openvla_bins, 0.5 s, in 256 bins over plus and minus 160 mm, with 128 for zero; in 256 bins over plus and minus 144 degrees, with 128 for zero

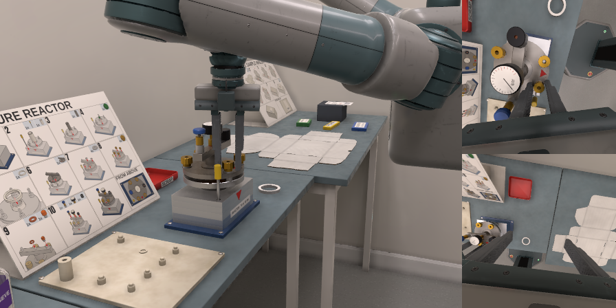R -28 -292 1228, 2 96 27, 41 -25 87, 128. L -6 20 968, 0 95 30, 100 3 -9, 31. Base. Camera 414, -2 -96 -27

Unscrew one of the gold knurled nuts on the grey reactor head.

128 128 128 128 128 128 255 128 128 128 128 128 128 0 128 128 128
